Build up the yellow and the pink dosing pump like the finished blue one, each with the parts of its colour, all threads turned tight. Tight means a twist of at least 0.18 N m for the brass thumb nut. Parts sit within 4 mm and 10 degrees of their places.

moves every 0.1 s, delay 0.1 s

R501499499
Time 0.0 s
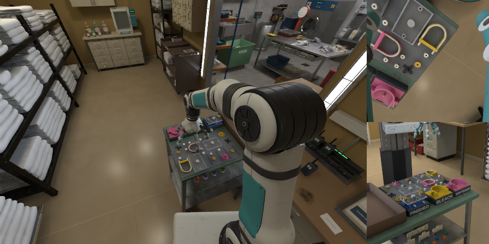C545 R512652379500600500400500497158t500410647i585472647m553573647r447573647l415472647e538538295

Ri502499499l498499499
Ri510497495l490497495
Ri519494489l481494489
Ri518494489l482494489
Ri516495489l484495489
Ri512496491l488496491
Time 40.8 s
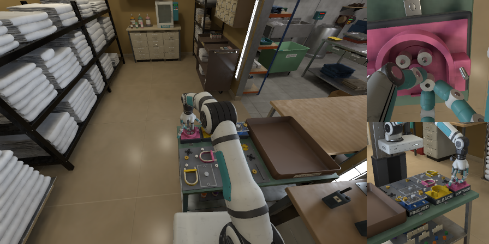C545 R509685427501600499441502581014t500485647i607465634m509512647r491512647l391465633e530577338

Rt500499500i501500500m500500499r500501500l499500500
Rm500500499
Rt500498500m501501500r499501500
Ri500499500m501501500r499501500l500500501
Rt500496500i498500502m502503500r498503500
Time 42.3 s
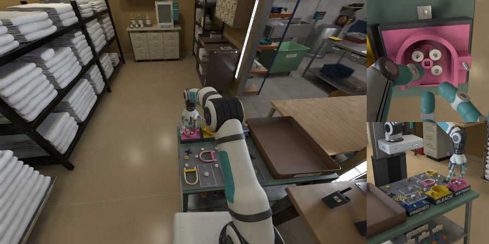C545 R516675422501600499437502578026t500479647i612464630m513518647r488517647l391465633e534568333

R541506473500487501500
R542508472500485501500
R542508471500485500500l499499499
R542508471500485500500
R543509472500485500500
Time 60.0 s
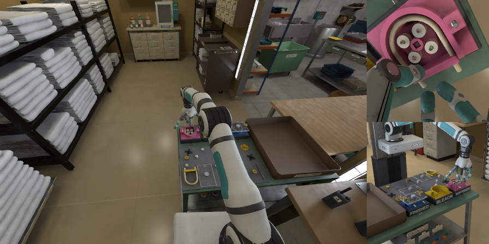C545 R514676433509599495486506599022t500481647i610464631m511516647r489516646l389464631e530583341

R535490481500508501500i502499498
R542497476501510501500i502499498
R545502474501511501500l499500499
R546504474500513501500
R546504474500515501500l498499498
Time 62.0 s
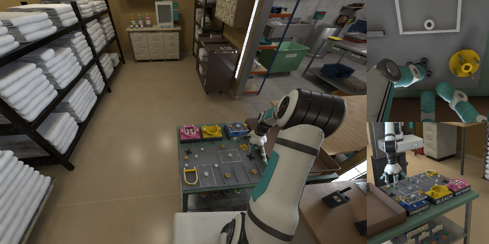C545 R609685382499600500578500563022t500481647i613463629m511516647r489516646l387463629e575553315

R510516493
R503510497
hold
hold
hold
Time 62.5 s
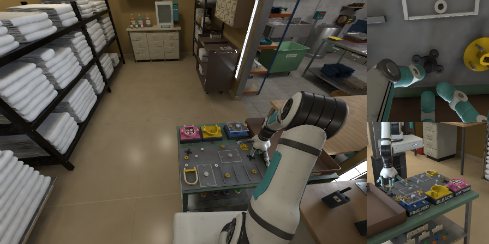C545 R612690380500600500578500562022t500481647i613463629m511516647r489516646l387463629e577556316

hold
hold
R499499499
hold
R499499499
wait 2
R499510500
R498521500500499500500t500502500m499498500r501499500
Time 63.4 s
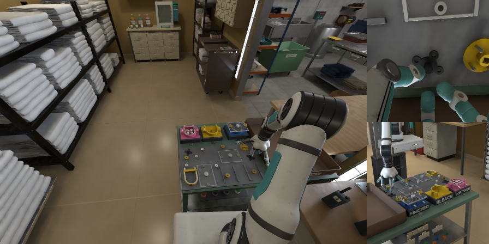C545 R612690380500600500578500562022t500481647i613463629m511516647r489516646l387463629e577555316

R498520499t500505500m497495500r503496500
R500514499t500505500
R500506498t500505500m496495499r503496500
Rt500505500m496495499r503496500
R500499499t500501500m498497500r503496500
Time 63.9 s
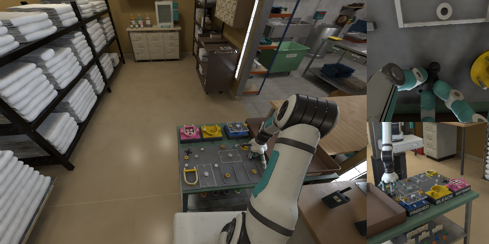C545 R611698380500600500578500563012t500486647i613463629m508511647r491512647l387463629e579560320

Rt500503498m499498498r501498498l501500501
Rt500505496i497501503m497496497r502497497l503501503
Ri495502505m497497497l506502505
Ri494502505l506502505
Ri495502504m498497498l505502504
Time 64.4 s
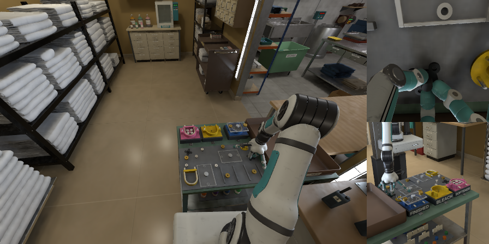C545 R611698380500600500578500563010t500487646i608465633m507510647r492511646l392465634e579560320

R500498499t500504498i496501503l506502505
R500491499i495502504l506502505
R499483500
R494476501i496501503l501501501
R488473504500501501500
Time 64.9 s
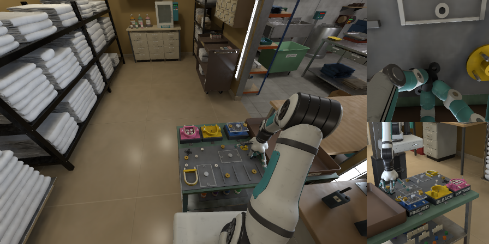C545 R611693380500600500578500563010t500487646i602467638m507510647r492511646l399467639e578558318

R475477510
R463485516500502500500l499499499
R457490519500503500500
R455491520500503500500
R454491521501503500500
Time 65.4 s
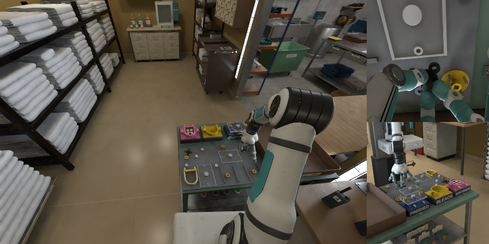C545 R590684389500600500580500560010t500487646i600467639m507510647r492511646l397466638e566553317

R454492520501503500500l501501500
R454492520500504500500
R454492520500504501500l502501501
R455493520501504501500l504501502
R455493520501504500500
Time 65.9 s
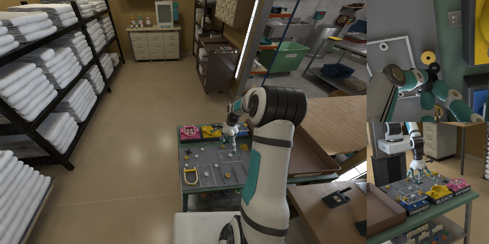C545 R565680401500600501584500554010t500487646i600467639m507510647r492511646l400468639e555554321

R455492520500503500500
R455492520500503501500
R455492520501504501500
R455492520501504500500
R455492520500503500500
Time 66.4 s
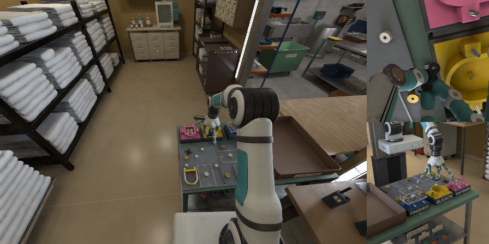C545 R539676412501600501588499547010t500487646i600467639m507510647r492511646l402468640e544558326

R455493520500503501500
R456494520
R459498518501502501500
R468506513
R479513509
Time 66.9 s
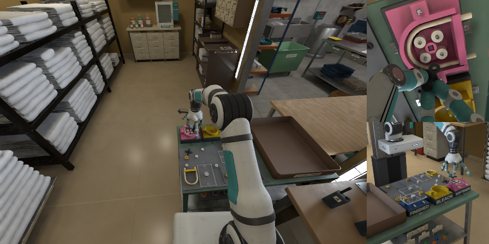C545 R516675423500600501590499544010t500487646i600467639m507510647r492511646l402468640e534567332

R490516505
R496515501
R499508499
R501502499
hold
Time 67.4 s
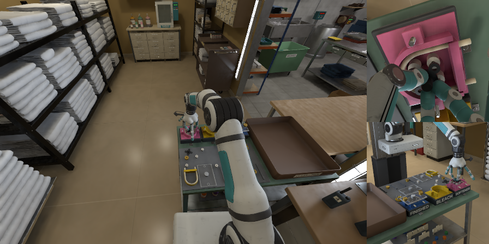C545 R512681424500600501590500544010t500487646i600467639m507510647r492511646l402468640e532571335

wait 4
R502498499
hold
hold
hold
R501501499
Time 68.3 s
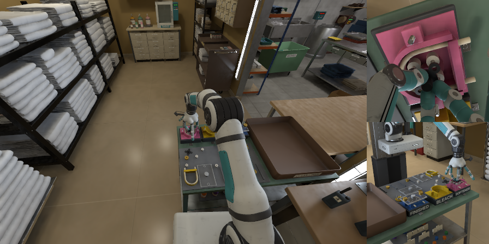C545 R513681424500600501590500544010t500487646i600467639m507510647r492511646l402468640e532571335

R501504498
R501505498500500499500
R501504499
R501502499
hold
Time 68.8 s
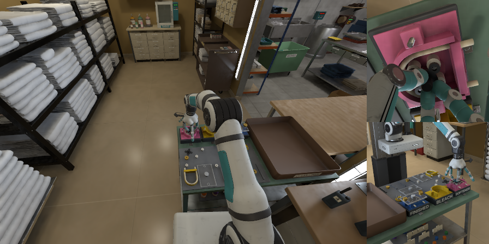C545 R513684424501600501590499544010t500487646i600467639m507510647r492511646l402468640e532572335

hold
hold
R501500499
R501502499
Rt500503499r503497498
hold
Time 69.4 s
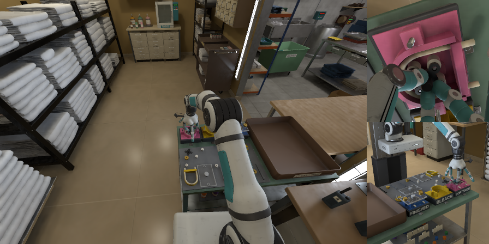C545 R513685424501600501590499544010t500487646i600467639m507510647r492511646l402468640e532573336

hold
Rt500503499r502498499
Rt500501499m499499499r501499499
Rt500499500m500501500r500501500
hold
Rt500499500m501501500r499501500
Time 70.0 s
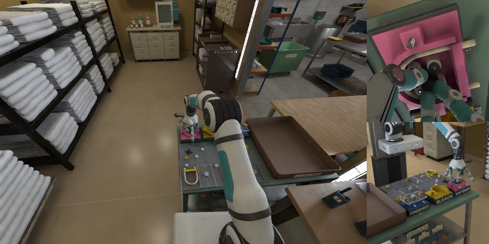C545 R513684424501600501590499544012t500486647i600467639m508511647r491512647l402468640e532573336

Rt500498500m501501500r499501500
Rt500496500m502503500r498502500
Rt500496500m502502500
Rr499501500
Rt500498500
R501497499t500497500m502503500r499501500
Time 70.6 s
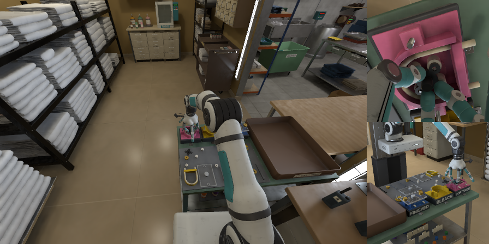C545 R513685424501600501590499544018t500482646i600467639m509513646r490514646l402468640e532573336

R501485499t500495500i506498496m505507500r497504500l493498495
R503473499t500493500i509497493m506508500r495507500l491497494
R510472496500499501500l491497494
R520479493i506498494l493498495
R534489490501498500500i505499496l494498495
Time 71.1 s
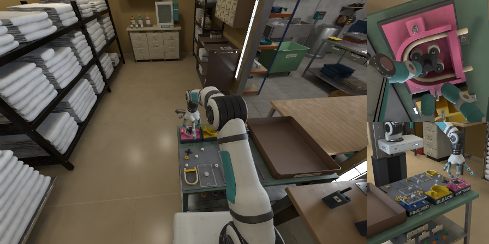C545 R517674423500600501590500545035t500474646i609464633m515521646r485520646l393465634e535566332

R545499487501498500500l495498496
R550504485501497501500l496499497
R551505484501497501500
R551504484501497500500
R550504484501496500500
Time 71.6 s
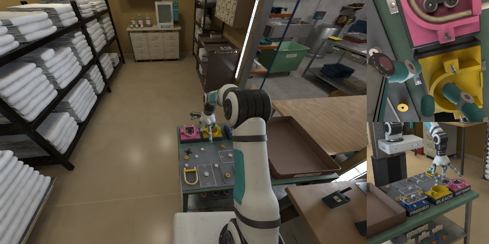C545 R543676415499600503587499549036t500474646i613464629m516521646r485521646l387463629e546559327

R550505484501495501500
R551505484501496501500
R551505484501496501500
R551505485501496500500
R550505485501496500500
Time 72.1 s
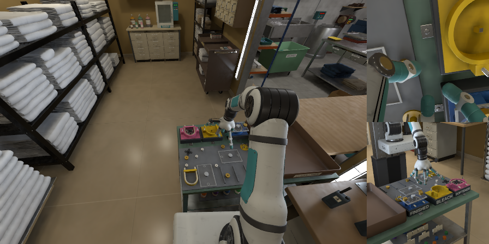C545 R569679408496600505583500556036t500474646i613464629m516521646r485521646l387464629e556556324

R550505484501496501500
R550505484501497501500
R549506485501498500500
R544508486500498500500
R537510488500498500500
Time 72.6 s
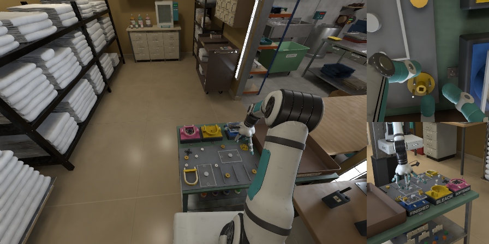C545 R598683400494600507579500561036t500474646i613464629m516521646r485521646l387464629e571558321

R524514492
R512516496
R504510498
hold
hold
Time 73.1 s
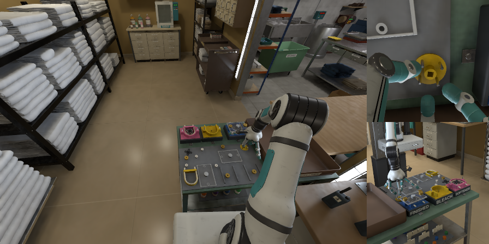C545 R605689398494600507578500562036t500474646i613464629m516521646r485521646l387464629e576561322

R499499499
hold
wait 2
R499500499
hold
hold
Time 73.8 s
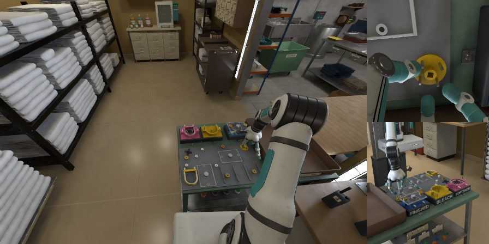C545 R605689398495600507578500562036t500474646i613464629m516521646r485521646l387464629e576561323

hold
R499510500
R499521501t500501500m499499500r501499500
R500521500t500504500m497497500r503496500
R500514499t500504500
R500506499t500504500m497496500r503496500
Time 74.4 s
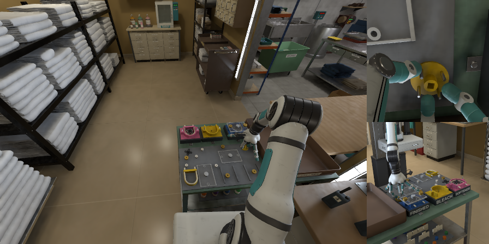C545 R605697398494600506578500562032t500476646i613464629m514520646r486519647l387464629e577566326

Rt500504500m498496500r503496500
Rt500504500m498496500r503496500
Rt500501499m499499499r501499499
Rt500504497i498500502m497497497r502497497l502500501
R500500499t500508496i494502505m495495496r504495496l505502505
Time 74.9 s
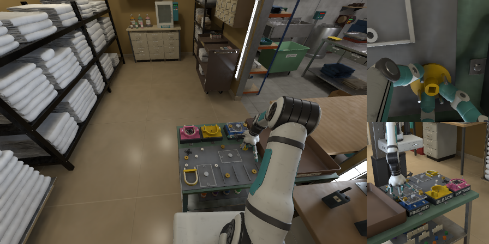C545 R605698398495600507578500562026t500479647i613464629m513517647r488516647l387464629e577566326

Rl506502505
Rt500507497i494502505l506502505
R500497499t500506497i494502505l506502505
R500491499i494502505l506502505
R499482499i494502504l506502504
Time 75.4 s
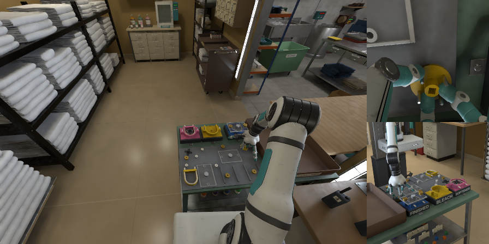C545 R605698398495600507578500562024t500480646i605466636m512517646r488516646l395466636e577566326

R499472500i495502504l505502504
R497465501500501500500
R489466505500507500500i496501502l504501502
R479471511500515500500i500500499l500499500
R468478518500523500500l500499500
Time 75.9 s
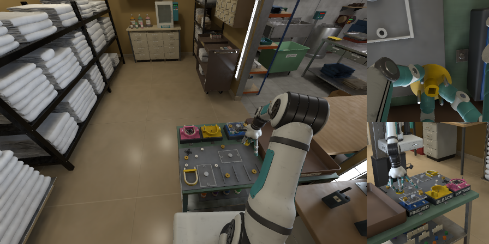C545 R601682400495600507583500555024t500480646i596469642m512517646r488516646l403469642e571557321

R460484522500529500500r505496497l501500501
R457488524500533500500l499500500
R457490524500537500500
R457492524500538501500
R457492524500538501500
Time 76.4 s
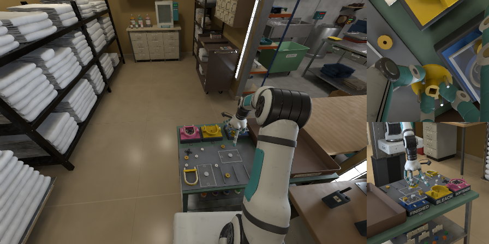C545 R579674413500600508600500498023t500481646i595469643m513516646r488515646l402468641e560557324

R457492524500536500500
R457493524500532500500m494496498
R461499521500526501500
R468506518500519501500
R479516512501511501500m493496497r506497498
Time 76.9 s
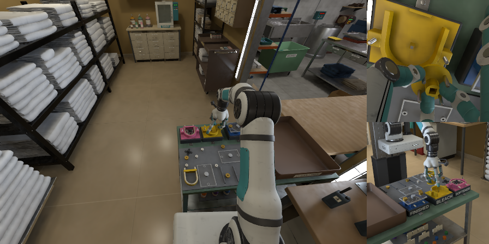C545 R556673426504600506582500442023t500481645i595469643m513517647r488515646l402468641e550565332

R488523507501504500500
R494522503
R497516501
R499508500
hold
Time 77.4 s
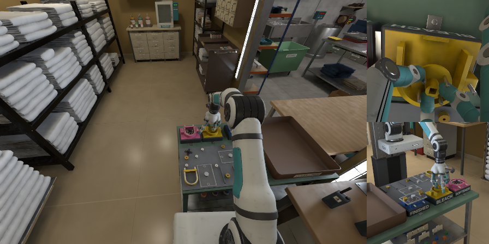C545 R550683429505600506578500437023t500481645i595469643m512517647r488516647l402468641e548571336

Rt500504498m493496496r507497497
hold
hold
hold
R502499499
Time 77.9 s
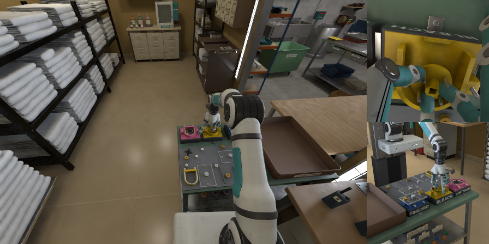C545 R550683429505600506578500437023t500481645i595469643m512517646r488516647l402468641e548571336

Rm492496496r508497496
hold
R501498499
hold
hold
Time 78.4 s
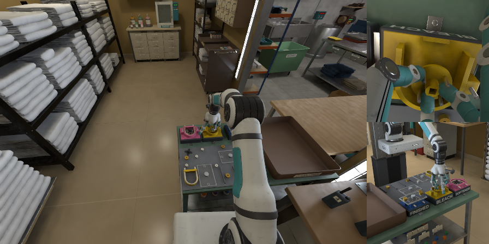C545 R551683429505600506578500437023t500481645i595469643m512517646r488515646l402468641e548571336

R500501498497497501500
R500503498495494501500
R501505499497495501500
R501504499
R501502499500499500500t500503499m491496496r509498497
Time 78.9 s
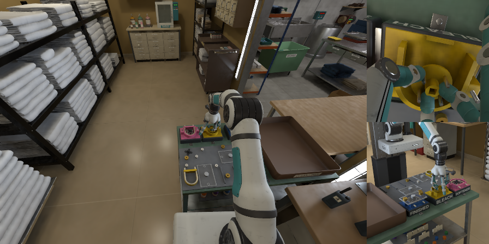C545 R551685429503600502581498442023t500481645i595469643m512517646r488515646l402468641e548574338

hold
R500499499
hold
hold
R501503499
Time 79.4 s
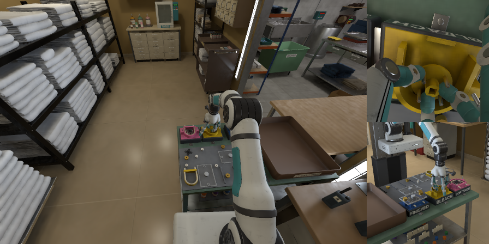C545 R550686429503600502582498443024t500481646i595469643m512517646r488516646l402468641e548574338

R501506499
R501507499
R501505499
R501503499
hold
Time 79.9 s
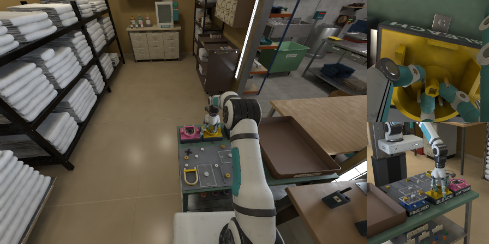C545 R551689429503600502582498442024t500481646i595469643m512517646r488516646l402468641e548575339

hold
Rt500502499i504499497m494497497r506497498l499500499
Rt500501499i501499499m498499499r502499499l499500500
Rt500499500i501500500m500501500r500501500
Rm500501500r500501500
Rt500499500m500501500r500501500
Rt500499500m500501500r500502500l501500501
